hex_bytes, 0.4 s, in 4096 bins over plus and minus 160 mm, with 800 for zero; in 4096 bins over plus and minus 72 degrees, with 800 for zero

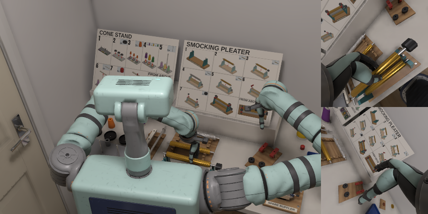R 278 932 1054, 0 100 0, 4 0 100, 81, tips 13 -10 103, 18 89 104, 3 90 105. L 26 1092 1018, -15 91 -38, -32 -41 -85, 15, tips 12 -26 104, 21 -53 106, 6 -54 105. Base. Camera 1998, -6 63 78, 100 9 0

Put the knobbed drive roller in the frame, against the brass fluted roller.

80080080080080080000080080080080080080080080080080278791C800800800FEE8147FC7FF800800800800800800800800800
